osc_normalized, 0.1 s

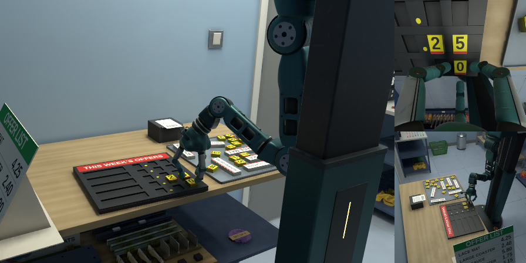R 300 143 837, 3 2 -100, -55 -83 -3, 44, tips 0 -30 152, 27 15 152, -26 15 153. Base. Camera -674 781 1377, 79 -52 -32, -54 -84 5

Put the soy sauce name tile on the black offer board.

[0.017, -0.007, 0.006, -0.006, 0.007, 0.000, 0.38, 0.000, -0.017, 0.003, 0.010, 0.006, 0.003, -0.010, 0.007, 0.000, 0.000, 0.000, 0.000]
